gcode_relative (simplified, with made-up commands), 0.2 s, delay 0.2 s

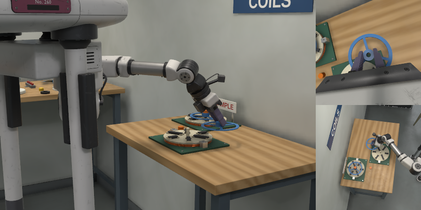R 765 -132 83, 51 -28 -81, -47 -88 1, 29. Base. Camera -518 -915 441, 75 63 -20, 64 -77 0

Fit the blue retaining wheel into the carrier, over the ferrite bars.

G91 G1 X-18.9 Y30.9 Z1.5 A-0.1 B0.2 C9.9 S0.0
